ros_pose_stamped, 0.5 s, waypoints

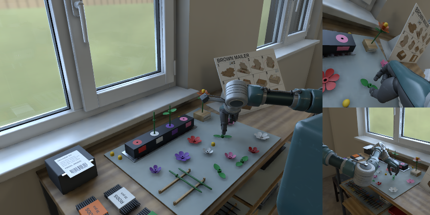R 575 -201 847, 0 0 -100, 82 -58 0, 9, tips 15 29 124, 16 64 126, 6 43 74, -10 40 66, -21 39 59. Base. Camera -43 375 1329, 82 -40 -42, -45 -89 -3
pose: {position: {x: 0.5748, y: -0.2011, z: 0.8472}, orientation: {x: 0.888, y: 0.459, z: 0.001, w: 0.000}}
gripper: {position: 0.0094}
thumb: {thumb_x: 0.0152, thumb_y: 0.0292, thumb_z: 0.1242}
index: {index_x: 0.0156, index_y: 0.0642, index_z: 0.1258}
middle: {middle_x: 0.0058, middle_y: 0.0430, middle_z: 0.0741}
ring: {ring_x: -0.0097, ring_y: 0.0402, ring_z: 0.0658}
little: {little_x: -0.0213, little_y: 0.0392, little_z: 0.0591}
base: {forward: 0.0000, left: 0.0000, turn_left: 0.000}

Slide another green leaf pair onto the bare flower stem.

pose: {position: {x: 0.5762, y: -0.2003, z: 0.8237}, orientation: {x: 0.888, y: 0.460, z: 0.000, w: 0.001}}
gripper: {position: 0.0100}
thumb: {thumb_x: 0.0153, thumb_y: 0.0292, thumb_z: 0.1242}
index: {index_x: 0.0154, index_y: 0.0644, index_z: 0.1257}
middle: {middle_x: 0.0057, middle_y: 0.0432, middle_z: 0.0743}
ring: {ring_x: -0.0098, ring_y: 0.0403, ring_z: 0.0659}
little: {little_x: -0.0215, little_y: 0.0397, little_z: 0.0587}
